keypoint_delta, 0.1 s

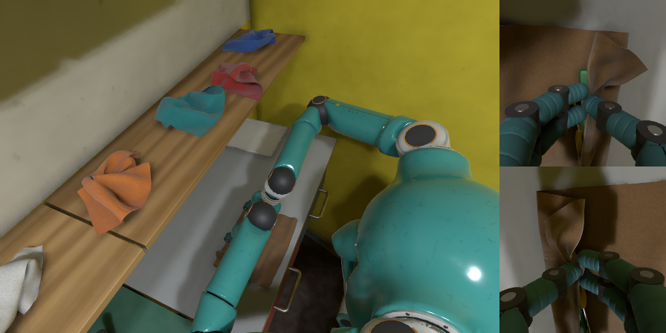R -42 802 552, -35 92 15, 84 38 -39, 0, tips 0 -10 145, 12 4 146, -12 4 147. L -97 801 444, -35 92 16, -84 -38 38, 0, tips 0 9 146, 12 -3 147, -12 -3 147. Base. Camera 1659, -5 71 70, 100 7 0

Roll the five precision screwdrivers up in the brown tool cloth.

R502501499504504497512505493t500506498i500495498m500494497 L502501498504503499512505496t500492497i500507497m500506497 B500500500
